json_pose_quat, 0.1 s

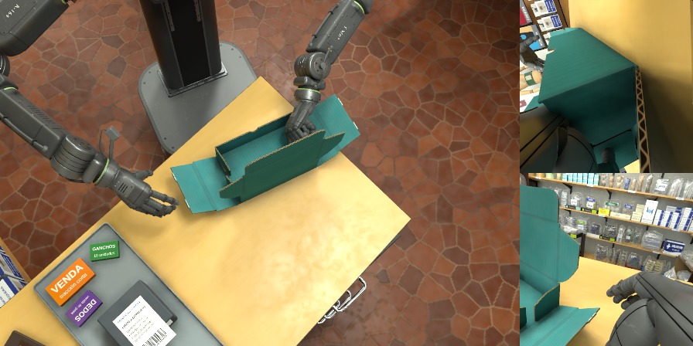R 529 -257 126, -2 55 -83, 96 25 14, 81, tips 13 -11 103, 18 89 104, 3 89 105, -11 88 102, -23 85 87. L 548 105 35, 88 9 -47, -10 100 0, 0, tips 14 -33 91, 16 -44 91, 6 -38 52, -9 -36 47, -18 -35 42. Base. Camera 940 -221 1184, -31 16 -94, 42 91 1
{"right": {"position": [0.529, -0.257, 0.126], "rotation": [0.181, -0.571, -0.768, -0.226], "gripper": 0.081, "thumb": [0.013, -0.011, 0.103], "index": [0.018, 0.089, 0.104], "middle": [0.003, 0.089, 0.105], "ring": [-0.011, 0.088, 0.102], "little": [-0.023, 0.085, 0.087]}, "left": {"position": [0.548, 0.105, 0.035], "rotation": [0.516, -0.040, 0.855, 0.026], "gripper": 0.000, "thumb": [0.014, -0.033, 0.091], "index": [0.016, -0.044, 0.091], "middle": [0.006, -0.038, 0.052], "ring": [-0.009, -0.036, 0.047], "little": [-0.018, -0.035, 0.042]}, "base": [0.000, 0.000, 0.000]}

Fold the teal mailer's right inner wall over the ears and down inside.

{"right": {"position": [0.530, -0.257, 0.120], "gripper": 0.075, "thumb": [0.013, 0.000, 0.104], "index": [0.018, 0.082, 0.105], "middle": [0.003, 0.082, 0.105], "ring": [-0.011, 0.083, 0.102], "little": [-0.023, 0.080, 0.090]}, "left": {"position": [0.548, 0.106, 0.031], "rotation": [0.534, -0.040, 0.844, 0.025], "thumb": [0.018, -0.054, 0.076], "index": [0.020, -0.028, 0.078], "middle": [0.005, -0.037, 0.053], "ring": [-0.009, -0.036, 0.046]}}
